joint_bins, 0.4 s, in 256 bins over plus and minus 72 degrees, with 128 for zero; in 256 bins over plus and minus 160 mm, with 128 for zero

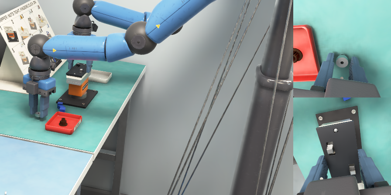R joints -24 29 75 0 -103 -65, 559 -1 982, 0 0 -100, 100 -1 0, 58. L joints 0 34 49 0 -83 75, 622 217 887, 0 0 -100, 97 -26 0, 30. Torso joints 805. Base. Camera 120 1462 1541, 11 -91 -39, -98 -17 12

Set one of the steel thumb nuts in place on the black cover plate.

128 128 126 128 129 128 197 128 128 127 128 128 128 1 128 128 128 128
